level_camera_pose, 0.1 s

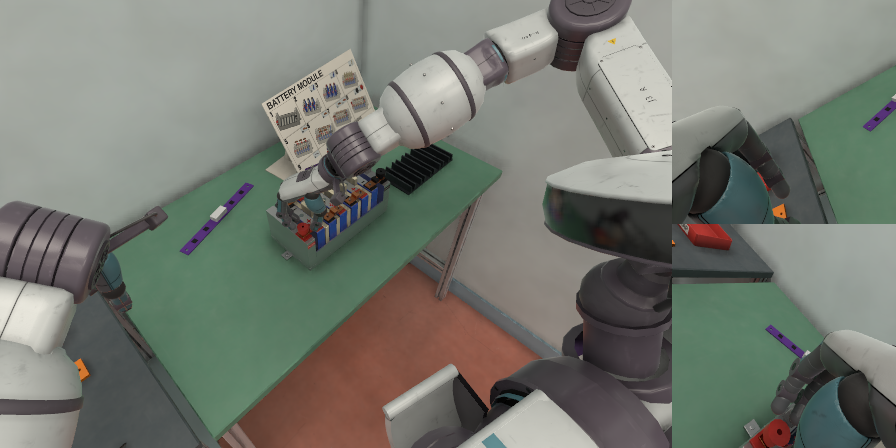R -89 684 610, 1 100 0, -95 1 31, 31, tips 21 32 153, 34 84 154, 8 84 154. L -346 502 308, 0 100 1, 77 0 -64, 11, tips 22 -36 153, 23 -81 155, 9 -54 93. Base. Camera 850, -1 75 66, 100 2 0
R478671403501600500405501531031t500500500i500500500m500500500 L413626327500600501577500436011t500500500i500500500m500500500 B500500500

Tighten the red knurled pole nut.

R478671403500600500400500507031
